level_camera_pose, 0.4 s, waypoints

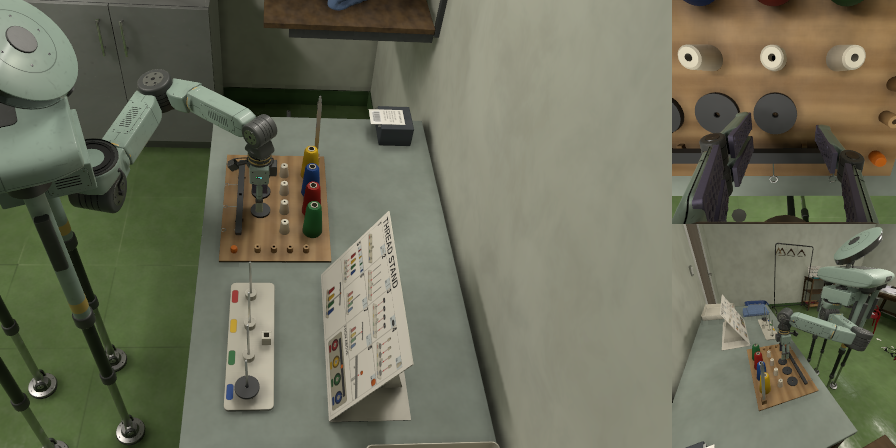R -112 1310 1252, -1 100 0, 6 0 -100, 64. Base. Camera 2187, 6 74 66, 100 -8 0
R472827563499600500506500400064 B500500500

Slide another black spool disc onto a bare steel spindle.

R472829566500600500506500400064
